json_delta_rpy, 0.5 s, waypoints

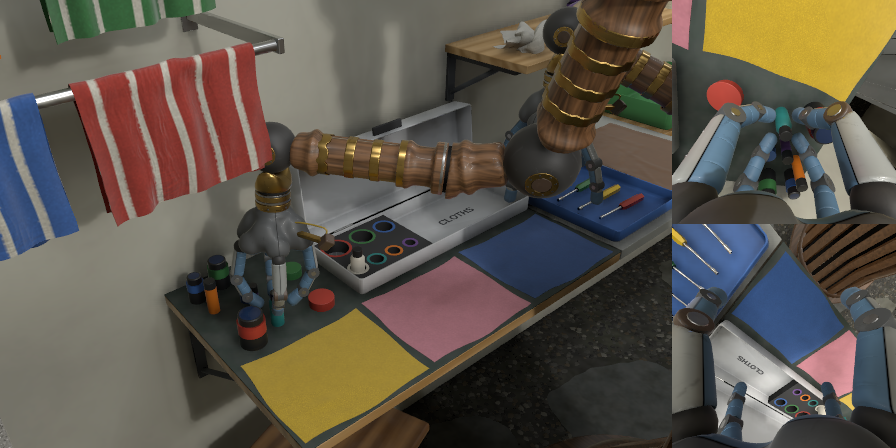R 402 -64 951, 0 0 -100, 0 100 0, 195, tips 0 -110 179, 109 0 179, 0 109 179, -109 0 179. L 553 487 839, -4 11 -99, -90 42 8, 39, tips 0 30 179, 30 0 179, 0 -29 179, -30 0 179. Base. Camera -261 929 1541, 70 -50 -52, -60 -80 -5

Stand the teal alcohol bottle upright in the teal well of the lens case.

{"right": {"position": {"x": 0.1, "y": -0.1, "z": -0.1}, "rotation": {"roll": 0.0, "pitch": -0.1, "yaw": 0.0}}, "left": {"position": {"x": 0.3, "y": -0.2, "z": -6.0}, "rotation": {"roll": 0.3, "pitch": -0.1, "yaw": -0.1}, "grip": 0.17, "thumb": {"thumb_x": 0.0, "thumb_y": -4.0, "thumb_z": 0.0}, "index": {"index_x": -4.0, "index_y": 0.0, "index_z": 0.0}, "middle": {"middle_x": 0.0, "middle_y": 4.0, "middle_z": 0.0}, "ring": {"ring_x": 4.0, "ring_y": 0.0, "ring_z": 0.0}}, "base": {"forward": 0.0, "left": 0.2, "turn_left": 0.0}}
